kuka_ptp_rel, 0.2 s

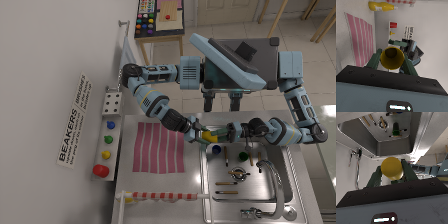R joints -7 121 50 118 150 -46 121, 445 -154 1112, 12 76 -64, -99 2 -17, 54. L joints 100 24 -66 121 47 -29 112, 445 -124 1116, 25 -97 -4, -17 -9 98, 54. Torso joints 376. Base. Camera 743 -216 1975, -44 -14 -89, -9 99 -11

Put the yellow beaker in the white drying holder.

R: GRIP(51.4)
L: GRIP(51.4)
